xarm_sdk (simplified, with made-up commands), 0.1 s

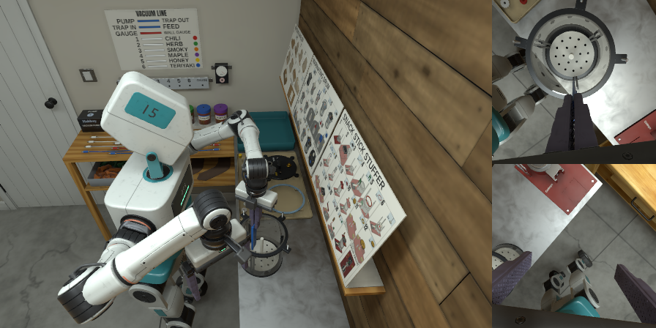R 359 -338 1294, 0 0 -100, -72 -70 0, 128. L 412 -47 1148, 0 0 -100, 94 -33 0, 3. Base. Camera 481 -702 1997, -11 75 -66, 99 15 -1
right.set_servo_cartesian([359.0, -337.9, 1294.4, 179.9, -0.1, -45.9])
right.set_gripper_position(850)
left.set_servo_cartesian([411.6, -47.2, 1147.6, 180.0, 0.1, 70.7])
left.set_gripper_position(18)
base.move(0.0, 0.0, 0.0)

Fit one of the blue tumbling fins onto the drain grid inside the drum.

right.set_servo_cartesian([359.1, -337.7, 1294.5, 180.0, -0.1, -45.9])
left.set_servo_cartesian([411.5, -47.1, 1133.0, 180.0, 0.2, 70.7])
left.set_gripper_position(0)
base.move(0.1, 0.0, 0.0)
